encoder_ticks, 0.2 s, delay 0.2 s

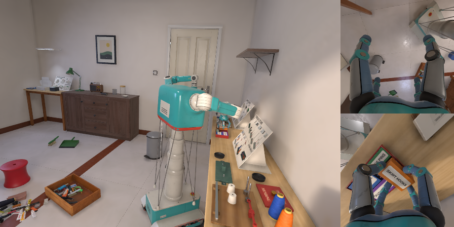R joints 76 12 -69 71 67 -83 107, 496 28 844, 13 5 -99, 81 -59 8, 69, tips 0 -40 124, 25 0 124, 0 42 123, -27 0 123. L joints 64 94 -42 122 -72 98 -42, 349 381 1056, 0 0 -100, 0 -100 0, 126, tips 0 73 123, 73 0 123, 0 -73 123, -73 0 123. Torso joints 426. Base. Camera -631 -1262 1373, 39 89 -25, 92 -39 5
2915,2189,1261,2852,2811,1100,3265,69,0,-40,124,25,0,124,0,42,123,-27,0,123,2771,3119,1571,3440,1232,3166,1565,126,0,73,123,73,0,123,0,-73,123,-73,0,123,426,0,0,2048

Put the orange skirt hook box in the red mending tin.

2902,2198,1259,2862,2799,1115,3271,54,0,-33,123,21,0,123,0,32,122,-19,0,121,2771,3119,1571,3440,1232,3166,1565,126,0,73,123,73,0,123,0,-73,123,-73,0,123,426,0,0,2048
